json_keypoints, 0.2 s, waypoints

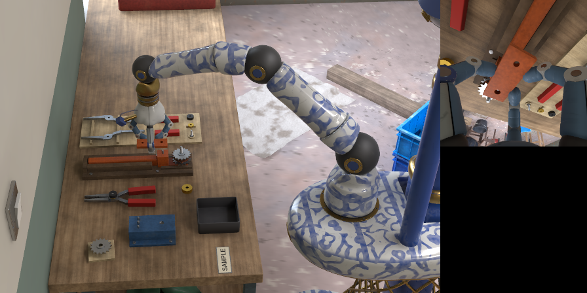R 590 -231 84, -1 1 -100, -1 -100 -1, 34, tips 0 -33 133, 18 12 130, -18 12 130. Base. Camera 545 1408 1375, -7 -78 -62, -100 8 1
{"arm": {"points": [591.6, -231.5, 203.6, 590.5, -203.5, 83.7, 589.9, -257.8, 83.4], "thumb": [0.0, -32.9, 133.4], "index": [17.8, 11.6, 130.0], "middle": [-17.8, 11.9, 130.1]}, "base": [0.0, 0.0, 0.000]}

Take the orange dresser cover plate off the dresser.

{"arm": {"points": [631.9, -231.5, 192.6, 631.3, -210.9, 72.7, 630.9, -250.7, 72.5], "thumb": [0.0, -22.8, 128.9], "index": [16.8, 4.6, 128.0], "middle": [-15.8, 5.4, 127.5]}, "base": [0.4, 0.5, 0.000]}
